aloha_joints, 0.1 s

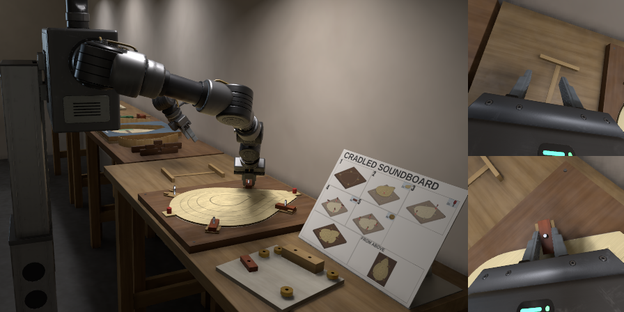R joints 76 5 -115 62 -22 2 -94, 643 45 56, 27 55 -79, 90 -44 0, 23. L joints 82 64 -106 119 -46 -45 -43, 532 401 154, 60 8 -80, 13 -99 0, 56. Torso joints 919. Base. Camera -91 -1453 593, 39 88 -26, 92 -40 4
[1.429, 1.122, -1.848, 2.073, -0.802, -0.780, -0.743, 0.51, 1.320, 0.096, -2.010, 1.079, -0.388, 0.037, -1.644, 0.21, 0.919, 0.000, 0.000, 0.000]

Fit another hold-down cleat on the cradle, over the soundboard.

[1.429, 1.122, -1.848, 2.073, -0.802, -0.780, -0.743, 0.51, 1.308, 0.091, -2.014, 1.065, -0.380, 0.039, -1.650, 0.00, 0.919, 0.000, 0.000, 0.000]
